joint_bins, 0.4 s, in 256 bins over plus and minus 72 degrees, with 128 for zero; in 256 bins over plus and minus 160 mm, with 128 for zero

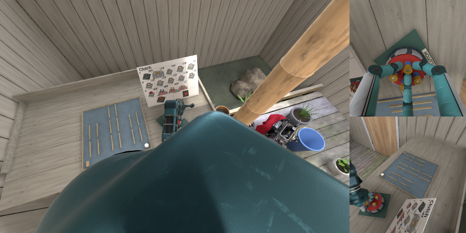R joints 57 13 86 -15 -61 -158, 304 -384 95, 0 -1 -100, -24 97 0, 25, tips 0 -21 152, 18 11 153, -18 10 152. Torso joints 830. Base. Head -53 63. Camera 69 -51 885, 28 -36 -89, -79 -61 0

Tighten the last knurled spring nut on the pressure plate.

128 128 128 128 128 128 44 128 128 128 128 128 128 128 128 128 128 128 128 128 128 128
